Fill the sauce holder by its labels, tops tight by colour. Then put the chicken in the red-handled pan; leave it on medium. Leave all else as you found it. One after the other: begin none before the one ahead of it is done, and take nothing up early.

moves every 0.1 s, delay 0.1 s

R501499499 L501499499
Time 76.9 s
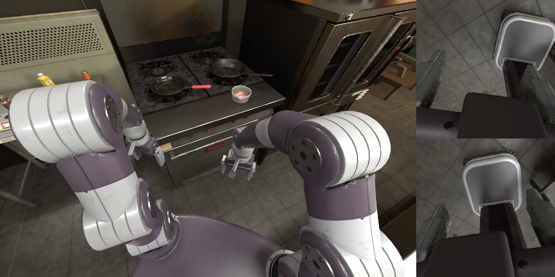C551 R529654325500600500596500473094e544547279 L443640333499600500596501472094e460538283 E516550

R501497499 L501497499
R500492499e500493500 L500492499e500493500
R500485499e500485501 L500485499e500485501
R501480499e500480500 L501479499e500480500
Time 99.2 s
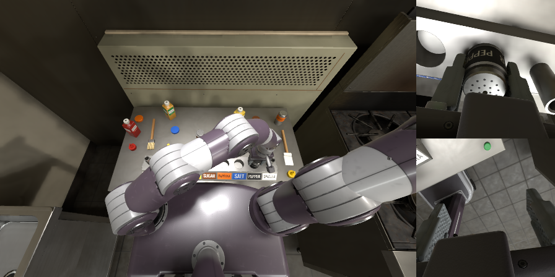C561 R615658286500600500597500474094e579542272 L559693322500600500600500501052e517587297 E500560

hold
L499496500
L499489500
L498482500
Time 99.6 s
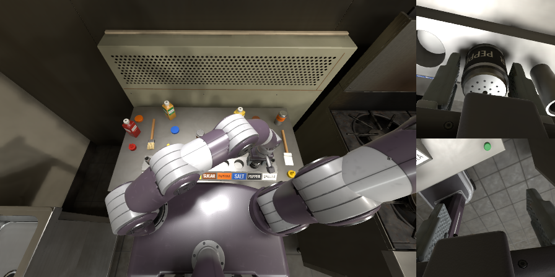C561 R615658286500600500597500474094e579542271 L559691322500600500600500501059e517585296 E500560

L496476501
L491473505501499500516
L476477516501497499500
L461484527501495499500
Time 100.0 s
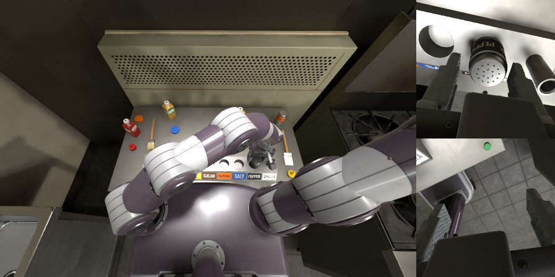C561 R615658286500600500597500474094e579542272 L556682324501600501600499502075e511576297 E500560

L453488533501493499500
L451490535501492499500
L451490535502491499500
L451491535502490499500
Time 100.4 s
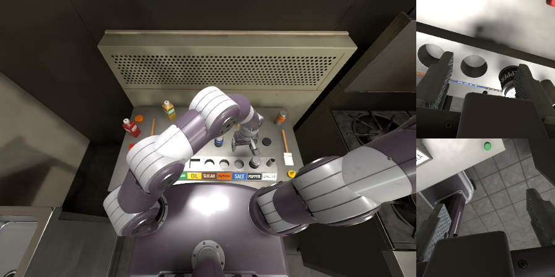C561 R615658286500600500597500475094e579542271 L536677339504600502599496513075e499568304 E500560

L451492535502489499500
L450493535503489499500
L450494535503488500500
L450494535503488500500
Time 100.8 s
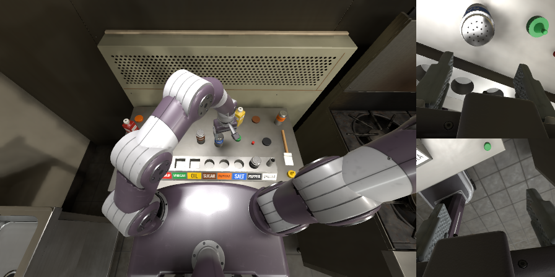C561 R615658286500600500597500475094e580542271 L514674354505600506595493529075e485565312 E500560

L450494536503488500500
L450495536503488500500
L449496536503488500500
L449496536503488501500
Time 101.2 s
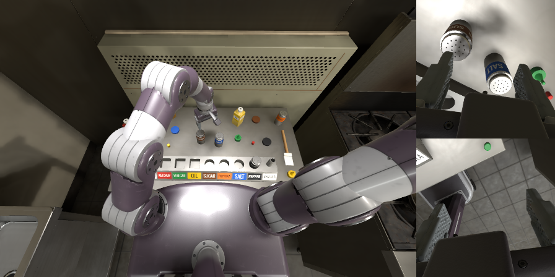C561 R615658286500600500597500475094e580542271 L490671371504599511587491548075e473565318 E500560

L449497535503489503500
L448497536504489506500
L447498536504489508500
L447498535504490509500
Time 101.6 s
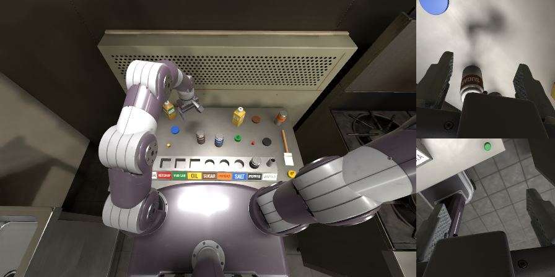C561 R615658286500600500597500475094e580542271 L467670387495599515579494561075e463570324 E500560

L449499534504492509500
L453499531503493508500
L464499523502495505500
L477499515502497503500
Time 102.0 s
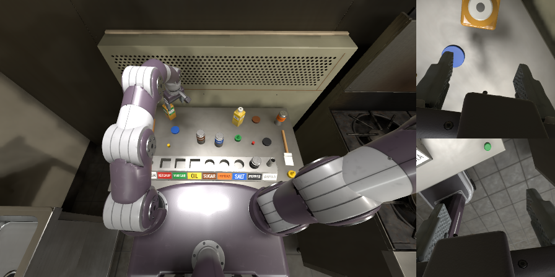C561 R615658286500600500597500475094e580542271 L448670399484597517572500569075e457578330 E500560

L489499507
hold
hold
hold
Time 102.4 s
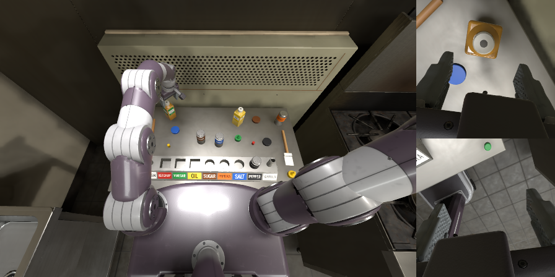C561 R615658286500600500597500474094e580542271 L445670401482597518572500570075e456580331 E500560

L496508500
L492516501
L490524503
L489529505501500500500
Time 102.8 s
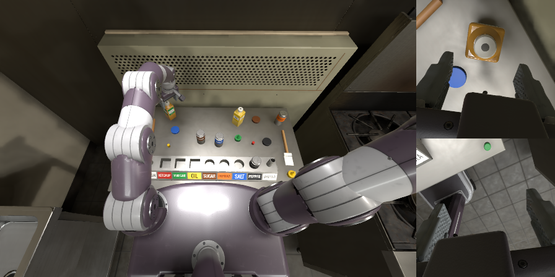C561 R615658286500600500597500474094e580542271 L443676402482597518572500570075e454585333 E500560

L490530507
L492528507
L494521504
L496514502501500500473
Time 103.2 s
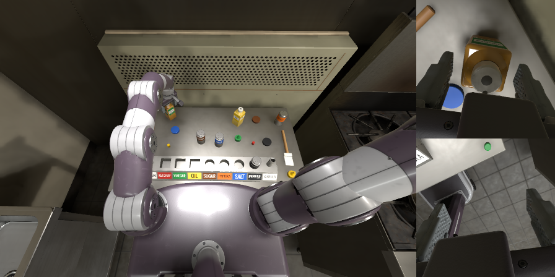C561 R615658286500600500597500475094e580542271 L440688405482597518572500570075e452596336 E500560

L497506501
hold
L500499499500500500500
L500498498
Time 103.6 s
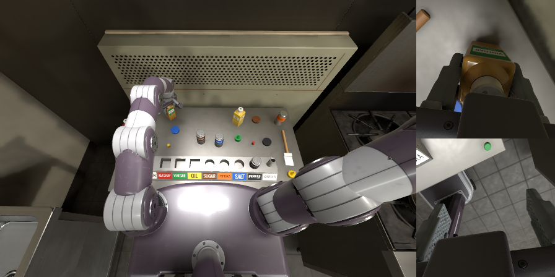C561 R615658286500600500597500474094e580542271 L439690406482597519571500570053e452598336 E500560

L500492496500499500500
L502485490500498500500
L507481472499495500500
L513480453498490499500
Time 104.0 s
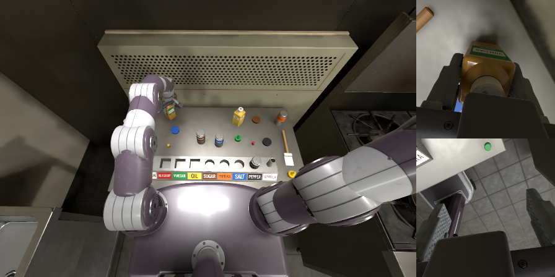C561 R615658285500600500597500475094e580542270 L441686400481597518569500573053e454589333 E500560

L516481442498486499500
L516484439497484499500
L516487439497482499500
L515489439498480499500
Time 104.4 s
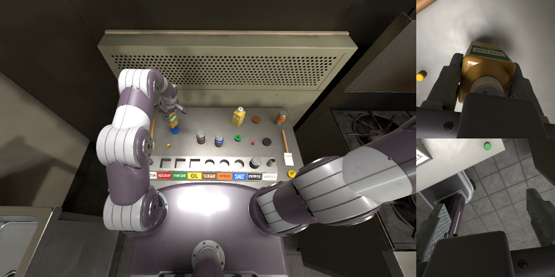C561 R615658286500600500597500474094e580542271 L447680378480597512553500585053e458571323 E500560

Re499500500 L515491438499479500500e512472477
L516493437500480500500
L516495437500481501500
L516496437499482501500
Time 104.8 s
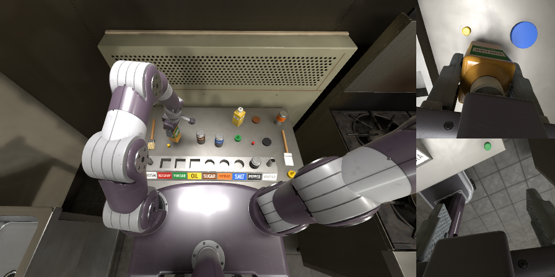C561 R615658286500600500597500474094e580543271 L455677352478597506525500597053e464561311 E500560

L516496439499484501500
L514497444500486502500
L510499458500491502500
L506499473500495501500
